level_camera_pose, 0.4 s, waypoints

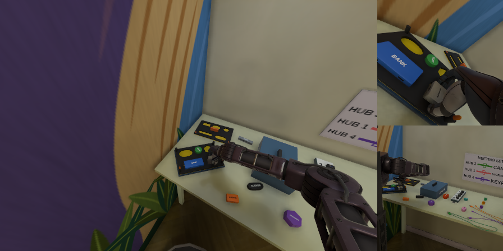R 131 581 400, 0 100 0, -21 0 98, 47, tips 12 10 104, 20 69 106, 5 69 106, -8 34 50, -18 34 46. Base. Camera 1396, 0 65 76, 100 0 0
R533645350500600500479500598047t500500500i500500500m500500500r500500500l500500500 B500500500

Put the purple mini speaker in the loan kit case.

R535637348500600500475500597065t500490500i500510500m500510500r500500503l501499504
